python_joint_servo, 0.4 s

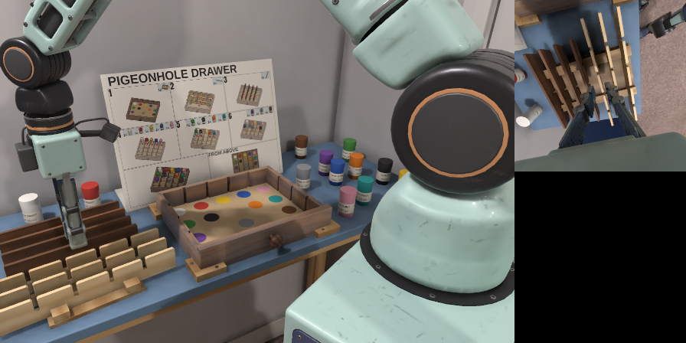R joints -3 46 17 93 -17 44 -47, 545 143 97, -1 0 -100, -97 25 1, 24. Torso joints 405. Camera -44 377 489, 57 -69 -44, -76 -65 2
arm.servo_j([-0.059, 0.796, 0.294, 1.630, -0.299, 0.768, -0.828])
arm.gripper.move(0.024)
torso.move(0.405)

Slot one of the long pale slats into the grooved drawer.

arm.servo_j([-0.058, 0.798, 0.292, 1.637, -0.301, 0.755, -0.825])
